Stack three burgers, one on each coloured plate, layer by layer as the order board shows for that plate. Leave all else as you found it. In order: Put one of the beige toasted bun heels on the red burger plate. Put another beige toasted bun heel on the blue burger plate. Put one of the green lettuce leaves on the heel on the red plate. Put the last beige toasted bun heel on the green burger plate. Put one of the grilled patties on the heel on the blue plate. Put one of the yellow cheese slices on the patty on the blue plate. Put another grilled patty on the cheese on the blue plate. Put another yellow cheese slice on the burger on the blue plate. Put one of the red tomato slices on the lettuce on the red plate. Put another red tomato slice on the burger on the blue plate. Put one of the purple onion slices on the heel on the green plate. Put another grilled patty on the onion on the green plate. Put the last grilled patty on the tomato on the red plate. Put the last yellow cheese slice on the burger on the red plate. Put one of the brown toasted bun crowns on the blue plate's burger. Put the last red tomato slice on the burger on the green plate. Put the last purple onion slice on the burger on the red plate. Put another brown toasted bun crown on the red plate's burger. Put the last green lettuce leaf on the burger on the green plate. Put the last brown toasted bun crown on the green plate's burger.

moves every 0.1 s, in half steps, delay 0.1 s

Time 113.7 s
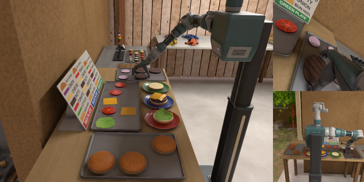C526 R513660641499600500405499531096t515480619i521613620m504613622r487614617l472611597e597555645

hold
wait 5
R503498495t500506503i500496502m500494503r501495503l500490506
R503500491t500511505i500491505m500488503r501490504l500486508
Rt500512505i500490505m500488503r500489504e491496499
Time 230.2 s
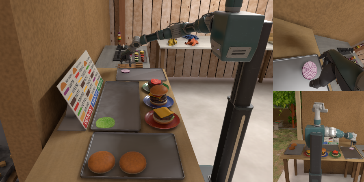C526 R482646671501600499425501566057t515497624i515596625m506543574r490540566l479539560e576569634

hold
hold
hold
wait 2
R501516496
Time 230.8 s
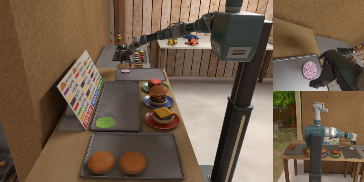C526 R482646671501600499425501566057t515497624i515596625m506543574r490540566l479539560e576570634

R501536496
R498550494
R501552496
R503542495
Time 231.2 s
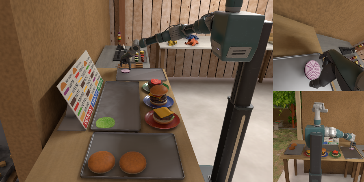C526 R481657670501600499425502566057t515497624i515596625m506543574r490540566l479539560e572575629

R503528497
R506512498
R505504496
R505500496
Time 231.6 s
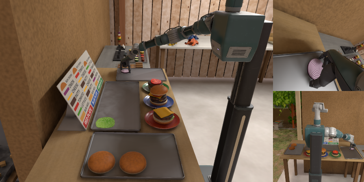C526 R481659671501600500425501566057t515497624i515597625m506543574r490540566l479539560e571577627

hold
Rt500504500i500497500
Rt500507499i500491496
Rt500510494i500487490
R505500494t500512486i500489490
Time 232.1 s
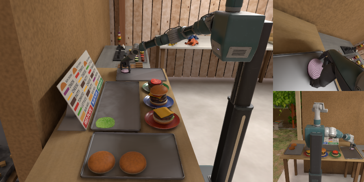C526 R481660671501600500425501566044t515505621i515586618m506543574r490540566l479539560e571577627

Rt500505494i500495493
Rt500503499i500496500
Rt500507499i501490497m500500499r500500499l500500499
Rt500513496i501487496m500500497r500500497l501500497
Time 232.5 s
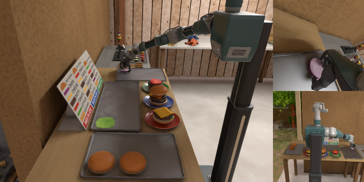C526 R481660671501600500425501566038t515510616i515583614m506543574r490540566l478539559e571577627

R503496497t500513495i501487495
R503498497m500500497r500500497l501501497
R503502497m500500497r500500497
R503506495t500506499m500500497r500500497l500500498
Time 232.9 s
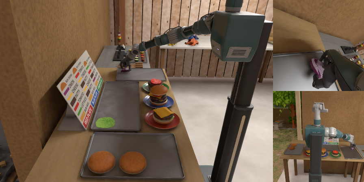C526 R481660671501600500425501566031t515515612i515578611m506544569r490540562l479540556e570578627

R505508494i501494499m500500497r500500497l500500498
R505508494t501505499i501495499m500500497r500500497l500500498
R505508496t501504499i501496499m500500497l500501498
R505506494t500503499i500497499m500500497r499501498l500501498
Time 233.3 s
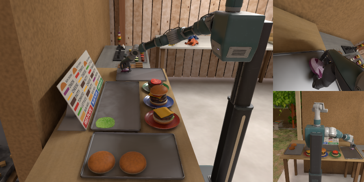C526 R481662671501600499425501566032t515514612i516579611m506544566r491540559l479540553e569579625

R505504496t500503499m500501498
Rt500502500i500497499m500501500r500502499
Rm500500502r500501501l500500501
Rt500501500i500498499m500500503r500500502l500499502
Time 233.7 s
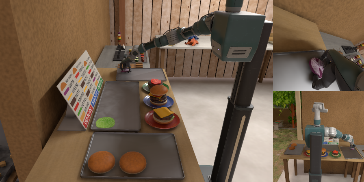C526 R481662671501600499425501566034t515514611i515581611m506544565r490542558l478541552e569579625

R503500497m500500503r500499503l500499503
R503490497t500501500m500500503r500499503l501499503
R505476494t500501500m500499503r500500503
R505458496i500497499m500499503l501500502
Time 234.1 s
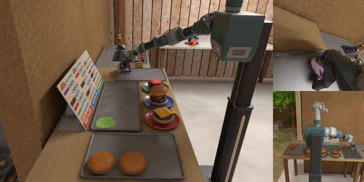C526 R481660671501600500425501566035t515512611i515581610m506543570r490541562l479540556e570578626

R505448496r500500502e514470523
R503450497t500501500m500500502l500500502
R503460495i500498500
R503476495r500500501
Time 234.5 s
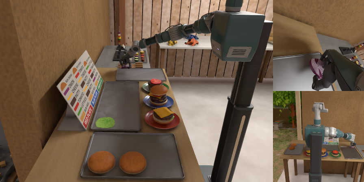C526 R481651671501600500425501566036t515512611i515582610m506543572r490541564l479540558e573572631

hold
Rm500500501
hold
hold
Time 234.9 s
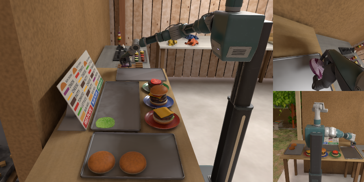C526 R481651671501600499425501566036t515511611i515582611m506543573r490541564l479540558e574572631

R512492473
R520486445500498500500
R529480419500496500500
R532478404500494500500r500500501
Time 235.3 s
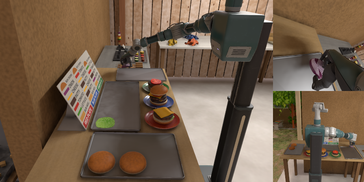C526 R485648659501600500423501564036t515511611i515582611m506543573r490541564l479540558e580569636

R536478394500494500500
R537478392500494500500
R536476390498494501500
R534476390497492499500e516486510
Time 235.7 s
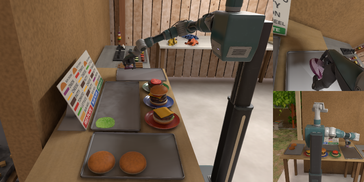C526 R492645640500600500421500561036t515511611i515582611m506543573r490541565l479540558e588566640

R535478392499492498500e508488506
R535478392500492500500e503492503
R537478392500492500500
R537478392500492500500
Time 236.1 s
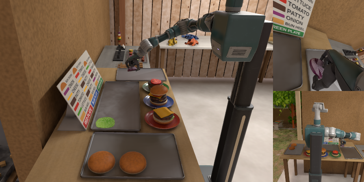C526 R499640618500600500418500557036t515511611i515582611m506543573r490541565l479540558e589564641

R534478390499492498500
R534478390499492498500
R535478392500492500500
R537478392500492500500
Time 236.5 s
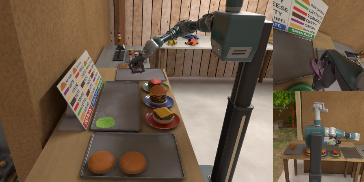C526 R507636595501600500415500552036t515511611i515582611m506543573r490541565l479540558e586567639

R535478392500492500500
R535478392500492500500e458524473
R535480392500492500500e452526467
R536482390499492498500e447532460
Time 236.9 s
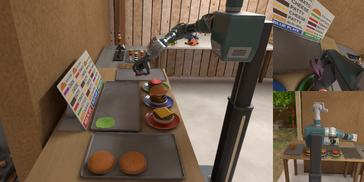C526 R514631574500600500412500547036t515511611i515582611m506543573r490541565l479540558e577573633

R536486390499494498500e444538450
R536490390500494500500e443542440
R536494390500492500500e445544433
R536498390500492500500e447544425
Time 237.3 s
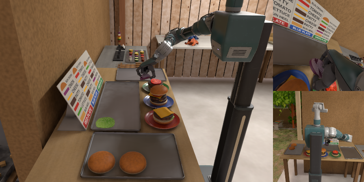C526 R522629548500600500409500542036t515511611i515582611m506543573r490541565l479540558e565582620

R537500392500494500500e448544416
R537500392500494500500e452542408
R538500389500494500500e455538403
R538500387500494500500e445510398
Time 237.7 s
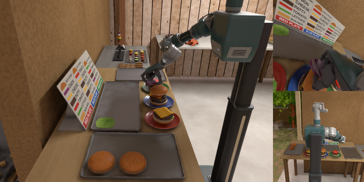C526 R530629526500600500408500538036t515511611i515582611m506543573r490541565l479540558e555591601

R536506390500494500500e429474397
R534512395500496500500e431460396
R533528399500496500500e458484396
R534544403e488514401
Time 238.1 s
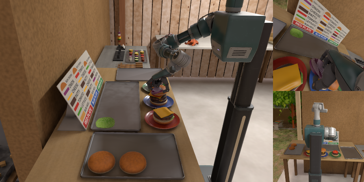C526 R536632507500600500407500536036t515511611i515582611m506543573r490541565l479540558e543587578

R530560417e508532418
R525566433e515536436
R514560458e515528462
R509544481
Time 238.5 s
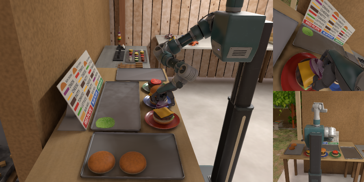C526 R541645493500600501406500535036t515511611i515582611m506543573r490541565l479540558e545593563

R503522495
R502508499
hold
R502500499
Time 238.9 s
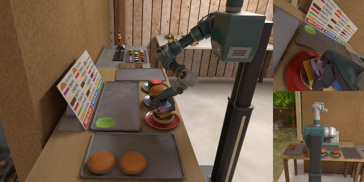C526 R541648492500600500406500535036t515511611i515582611m506543573r490541565l479540558e546594563

hold
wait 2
R503500501
hold
hold
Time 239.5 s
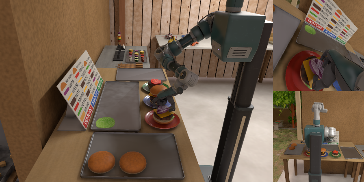C526 R541648492500600500406500535036t515511611i515582611m506543573r490541565l479540558e546594563

hold
R501494497t500501502i500499502
R502486499t501496508i500504509m500500501l500499501
R502476499t499490512i500510513r500499501
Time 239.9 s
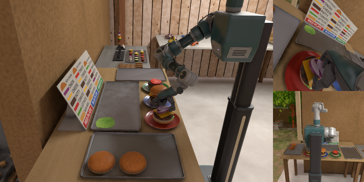C526 R541647492500600500406500535039t516509615i515585615m506543573r490541565l479539558e546594563

R502470499t499489510i500510511m500500501
R501466497t501492505i501506505r500500501
R501464497t502497501i501502501e488480495
R501468497t500499500i500501500e482470495
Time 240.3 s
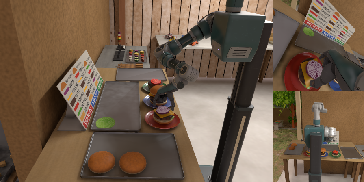C526 R541640492500600500406500535055t516498625i515595625m506543574r490540566l478539559e544592563

R502474499e479466494
R504484499e486478496
hold
hold
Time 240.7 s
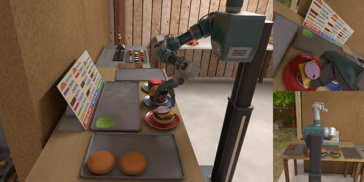C526 R541637492500600500406500535056t515498624i515596625m506543574r490540566l479539559e542587562

hold
Rt500499500i500502500m500501501
Rt500491498i501511496m499504512r500499505l500500502
Rt498480494i504523490m498527535r498509529l501500515
Rt498473487i505524487m498564537r496543547l497521541
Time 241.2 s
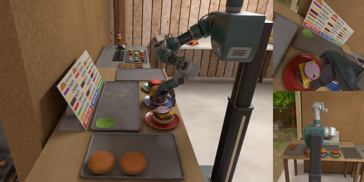C526 R541637492500600500406500535075t514488622i516608621m505549591r490540577l479538564e542587562

Rt500476486i505521487m499577519r496581533l492563538
Rt500486489i503513491m500554500r497579506l490583506
Rt502494494m500524494r501547490l491561483
Rt501498496m500510495r502517491l499526481
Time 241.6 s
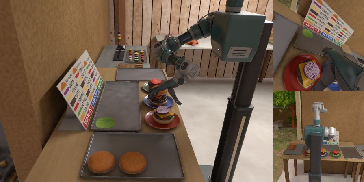C526 R541637492500600500406500535096t515464607i521630607m504626611r486628606l468620589e542587562

Rt500499498m500506497l501508491
R489500506t500505505i500493506m500496505r501494505l504494506
R468502517t500511510i500487510m500489510r500489510l503491509
R442504529t501511508i500487510m500488509r500489509l502491509
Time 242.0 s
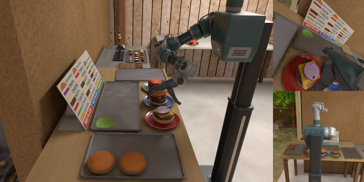C526 R538637494500600500406500535096t515469612i521623613m504624614r488624610l471618591e541586565

R423504541t500510506i500491506m500492506r500489508l500493507e490472554
R412504547i500494504m500494504r500494504l500497503e490466560
R408506548501500502500t500504502r500496503l500497503e495470556
R410516547t500503502m500497501e501478548
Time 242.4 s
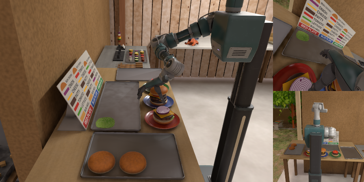C526 R520638503500600500406500535096t515479618i521613620m504614621r488614618l472612597e539580576

R415528544t500500501i500496502m500497501e503486541
R428532538t500495497i500499500m500499500e505494528
R448530527t500501500e505502517
R469520516i500502499m500501500e503502510
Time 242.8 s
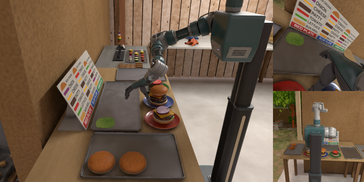C526 R504645512500600501406500535096t515479618i521612621m504613621r488613618l472610598e540579582

R489510506t502503502
Rt500501500
hold
hold
hold
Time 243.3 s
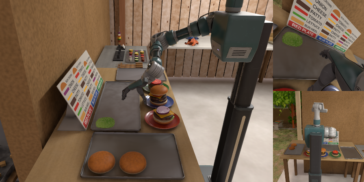C526 R503646512500600500406499535096t515481619i521613620m504613622r488613618l472610598e540579583

B500501500
B500505500
B500512500
B500522499
B500531499
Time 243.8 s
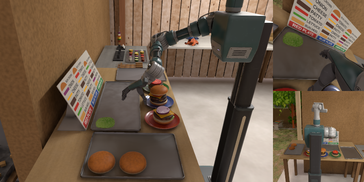C526 R503646508500600500406500535096t515481619i521613620m504613622r488613618l472610598e540579578

B500540499
B500547500
B500553499
B500558499
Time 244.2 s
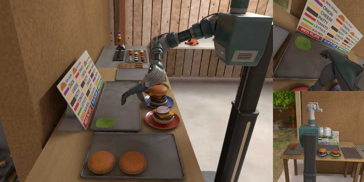C526 R503646489500600500406499535096t515481619i521613620m504613622r488613618l472610598e541579560

B500562499
B500565499
B500567499
B500568498
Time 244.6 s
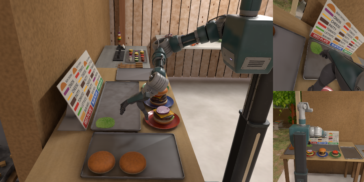C526 R504646466500600500407499536096t515481619i521613620m504613622r488613618l472610598e541579533

B500567498
B500565499
B500561499
B500557499
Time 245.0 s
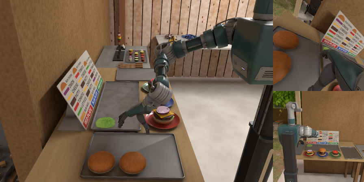C526 R504646436500600501407499536096t515481619i521613620m504613622r488613618l472610598e542579507

B500551499
B500545499
B500537499
B500529499
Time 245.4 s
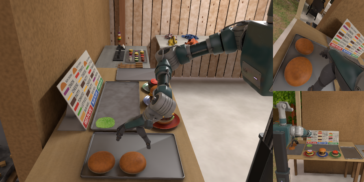C526 R504646418500600501407499536096t515481619i521613620m504613622r488613618l472610598e542579487

B500521500
B500512500
hold
hold
